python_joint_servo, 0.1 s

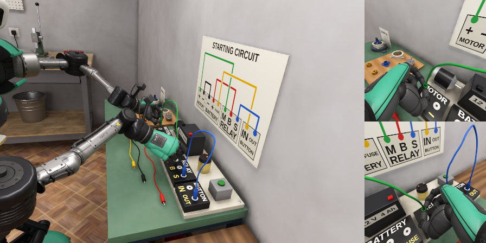R joints 80 33 -79 95 22 -70 128, 668 -55 72, 49 47 -73, 71 -70 3, 1, tips 18 34 107, 20 55 108, 7 45 62, -10 43 56, -22 42 51. L joints 95 48 -99 106 -154 76 -31, 642 185 70, 62 -30 -73, -47 -88 -4, 0, tips 18 -37 106, 18 -59 107, 7 -45 62, -10 -43 56, -22 -42 51. Torso joints 216. Base. Camera 507 -683 482, 23 88 -41, 97 -21 9
right.servo_j([1.393, 0.568, -1.377, 1.659, 0.386, -1.219, 2.241])
right.gripper.move(0.001)
right.move_thumb(0.018, 0.034, 0.107)
right.move_index(0.020, 0.055, 0.108)
right.move_middle(0.007, 0.045, 0.062)
right.move_ring(-0.010, 0.043, 0.056)
right.move_little(-0.022, 0.042, 0.051)
left.servo_j([1.651, 0.835, -1.720, 1.854, -2.684, 1.318, -0.542])
left.gripper.move(0.000)
left.move_thumb(0.018, -0.037, 0.106)
left.move_index(0.018, -0.059, 0.107)
left.move_middle(0.007, -0.045, 0.062)
left.move_ring(-0.010, -0.043, 0.056)
left.move_little(-0.022, -0.042, 0.051)
torso.move(0.216)
base.move(0.000, 0.000, 0.000)

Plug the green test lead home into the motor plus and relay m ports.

right.servo_j([1.395, 0.566, -1.407, 1.647, 0.376, -1.199, 2.266])
right.gripper.move(0.000)
right.move_thumb(0.018, 0.039, 0.104)
right.move_index(0.021, 0.047, 0.103)
right.move_middle(0.007, 0.045, 0.063)
right.move_little(-0.021, 0.042, 0.051)
left.servo_j([1.634, 0.829, -1.728, 1.841, -2.704, 1.307, -0.526])
left.move_thumb(0.018, -0.043, 0.103)
left.move_index(0.020, -0.053, 0.104)
left.move_ring(-0.010, -0.044, 0.055)
